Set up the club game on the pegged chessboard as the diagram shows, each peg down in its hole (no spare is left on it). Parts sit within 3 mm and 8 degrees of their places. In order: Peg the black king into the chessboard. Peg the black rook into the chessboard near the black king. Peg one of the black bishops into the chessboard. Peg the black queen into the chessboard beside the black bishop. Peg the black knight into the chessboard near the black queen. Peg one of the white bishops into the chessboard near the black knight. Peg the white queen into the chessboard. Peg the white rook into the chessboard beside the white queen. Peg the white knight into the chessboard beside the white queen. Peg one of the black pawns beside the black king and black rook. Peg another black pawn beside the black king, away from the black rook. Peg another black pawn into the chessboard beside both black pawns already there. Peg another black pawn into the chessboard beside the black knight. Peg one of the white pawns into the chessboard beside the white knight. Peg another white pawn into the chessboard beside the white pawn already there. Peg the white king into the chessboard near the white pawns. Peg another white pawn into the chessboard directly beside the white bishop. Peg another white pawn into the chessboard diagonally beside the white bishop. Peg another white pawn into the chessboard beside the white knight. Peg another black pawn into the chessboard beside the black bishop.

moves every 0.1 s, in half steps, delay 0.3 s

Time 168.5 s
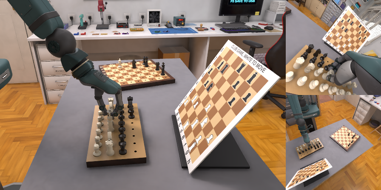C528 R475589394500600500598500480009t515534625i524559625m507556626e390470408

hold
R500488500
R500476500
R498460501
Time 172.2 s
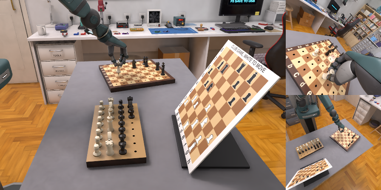C528 R472586494500600500586500551006t515536624i524558625m506556625e392476442

hold
hold
hold
R499508498t500507498i499496499m500498500
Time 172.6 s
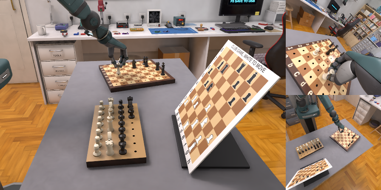C528 R472588494500600500586500551006t515536624i524558625m506556625e393476443

R497512500t500510497i498495498m500496499
R497514500
R496514501
hold
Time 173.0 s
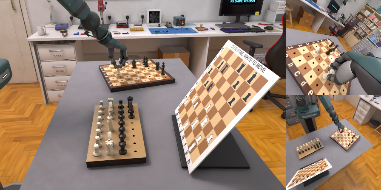C528 R472589494500600500586500551005t515536624i524558625m506556625e393476443

hold
hold
R498504501
R498502501t500507497i500496499m500498499
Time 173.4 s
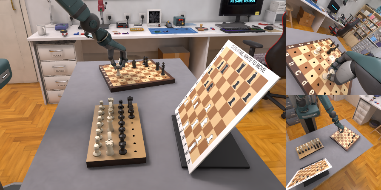C528 R472590494501600500586499551005t515537624i523558625m506555624e394477443

Rt500502500i500499500m500499500
Rt500499500i500501500m500501500
Rt500497500i500503500m500503500
R498502501t500495500i500505500m500506500
Rt500491500i500510500m500512501
Rt500493500m500513501
